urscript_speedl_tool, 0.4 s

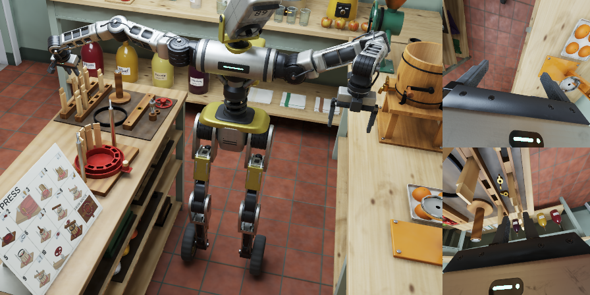R -616 1094 1986, 13 87 48, -96 0 26, 28. L 450 846 1278, 0 100 0, 98 0 -21, 110. Base. Camera 1273, 3 60 80, 100 -5 0

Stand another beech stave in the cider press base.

speedl(in_tool([0.016, -0.001, 0.020, 0.01, -0.02, 0.00]), a=5) # right
rq_move(190) # right
speedl(in_tool([0.000, 0.000, 0.000, 0.00, 0.00, 0.00]), a=5) # left
rq_move(0) # left
set_base([0.000, 0.000, 0.000])
